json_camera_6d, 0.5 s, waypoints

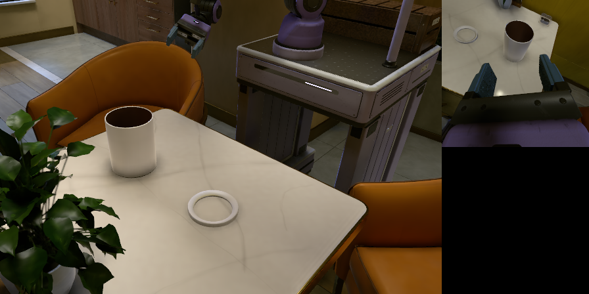R -117 -308 1105, -40 76 -51, -89 -46 1, 74. Camera 1378, 4 -85 -53
{"arm": {"position": [-0.117, -0.308, 1.105], "rotation": [0.224, -0.462, -0.858, -0.890, -0.456, 0.013], "gripper": 0.074}}

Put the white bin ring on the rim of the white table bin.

{"arm": {"position": [-0.084, -0.234, 1.041], "rotation": [0.096, -0.364, -0.926, -0.916, -0.397, 0.061], "gripper": 0.055}}
